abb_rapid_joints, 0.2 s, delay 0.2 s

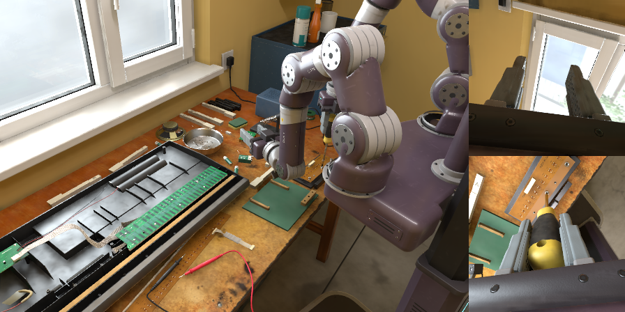R joints -13 15 33 113 0 19 -134, 356 -118 939, 0 0 -100, -54 -84 0, 33. L joints -12 31 80 76 0 -94 0, 491 96 933, 98 -21 -6, 21 98 0, 50. Torso joints 751. Base. Camera -272 793 1553, 63 -52 -57, -62 -79 4
T_ROB_R: MoveAbsJ [-13.5,14.8,33.4,112.7,-0.2,19.1,-133.6], vmax, fine, tool0;
T_ROB_R: g_MoveTo 32.7;
T_ROB_L: MoveAbsJ [-12.2,31.5,80.3,75.5,-0.1,-94.1,0.2], vmax, fine, tool0;
T_ROB_L: g_MoveTo 50.2;
Set_torso [751.3];
Set_base [0.0,0.0,0.0];

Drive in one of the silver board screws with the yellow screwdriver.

T_ROB_R: MoveAbsJ [-13.2,15.5,33.8,112.4,0.8,18.4,-116.7], vmax, fine, tool0;
T_ROB_R: g_MoveTo 0.1;
T_ROB_L: MoveAbsJ [-12.1,31.6,80.2,75.4,-0.1,-94.0,0.2], vmax, fine, tool0;
Set_base [0.0,-0.1,0.0];
